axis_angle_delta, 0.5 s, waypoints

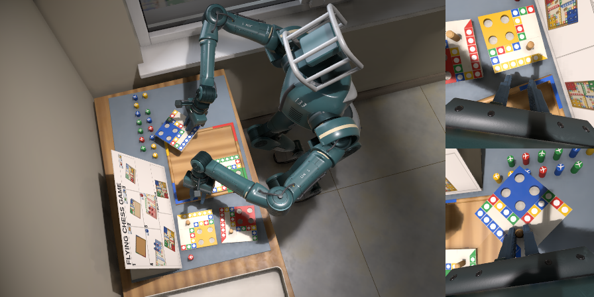R 526 -91 98, 46 4 -89, 5 -100 -2, 15. L 577 213 78, 24 31 -92, 80 -60 1, 32. Base. Camera 592 671 1576, -11 -38 -92, -95 31 -2

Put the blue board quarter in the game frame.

right position: 1.5 13.1 -0.3; rotation: 0.03 0.04 1.00 39.5; gripper: 0.0
left position: 6.4 6.3 -1.3; rotation: 0.21 -0.27 0.94 5.2
base: 0.0 0.0 0.0
